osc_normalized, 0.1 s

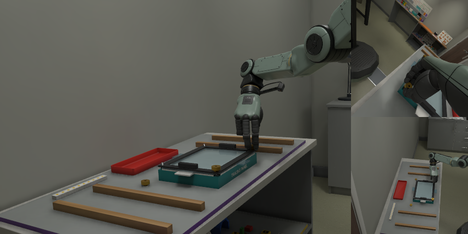R 495 -403 80, 0 0 -100, 17 98 0, 14, tips 21 40 148, 31 71 149, 9 76 150, -14 51 67. Base. Camera 453 879 370, 22 -96 -15, -97 -22 -6

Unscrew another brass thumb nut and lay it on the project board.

[0.000, 0.001, 0.002, 0.000, 0.000, 0.000, 1.00, 0.000, 0.000, 0.000, 0.000, 0.000, 0.000, 0.000, 0.000, 0.000, 0.000, 0.000, 0.000, 0.000, 0.000, 0.000]
